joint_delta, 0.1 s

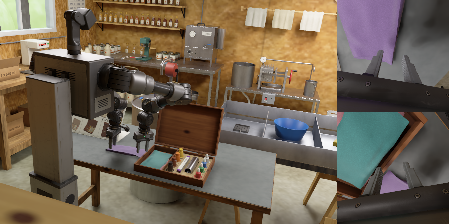R joints 74 29 -117 112 -56 -26 109, 389 -185 85, 2 8 -100, -86 52 2, 44. L joints 70 -2 -116 87 -70 -20 100, 396 45 52, 2 11 -99, -99 -16 -3, 41. Torso joints 902. Base. Camera -1057 -1112 924, 84 44 -32, 49 -87 6

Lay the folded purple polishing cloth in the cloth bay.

R504483501474515522395498 B500500500
